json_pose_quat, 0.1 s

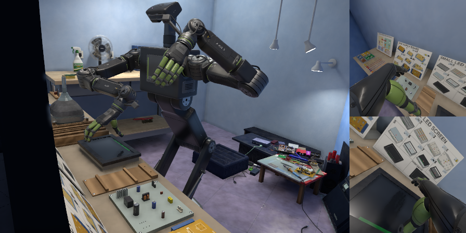R 437 28 72, 6 -2 -100, 98 -16 6, 96, tips 15 -31 112, 21 125 111, 4 126 112, -13 126 109, -30 122 87. L 438 330 387, 35 -42 -84, -76 -65 1, 96, tips 15 12 123, 21 -106 124, 4 -106 125, -13 -107 122, -28 -104 102. Base. Camera 1064 946 513, -73 -62 -29, -66 75 5
{"right": {"position": [0.437, 0.028, 0.072], "rotation": [0.026, 0.763, 0.646, 0.015], "gripper": 0.096, "thumb": [0.015, -0.031, 0.112], "index": [0.021, 0.125, 0.111], "middle": [0.004, 0.126, 0.112], "ring": [-0.013, 0.126, 0.109], "little": [-0.030, 0.122, 0.087]}, "left": {"position": [0.438, 0.330, 0.387], "rotation": [0.122, 0.871, -0.398, 0.260], "gripper": 0.096, "thumb": [0.015, 0.012, 0.123], "index": [0.021, -0.106, 0.124], "middle": [0.004, -0.106, 0.125], "ring": [-0.013, -0.107, 0.122], "little": [-0.028, -0.104, 0.102]}, "base": [0.000, 0.000, 0.000]}

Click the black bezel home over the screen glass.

{"right": {"position": [0.432, 0.033, 0.048], "rotation": [0.012, 0.766, 0.643, 0.003], "thumb": [0.015, -0.033, 0.111], "index": [0.021, 0.126, 0.111], "middle": [0.003, 0.126, 0.112], "little": [-0.029, 0.122, 0.087]}, "left": {"position": [0.438, 0.329, 0.387]}}
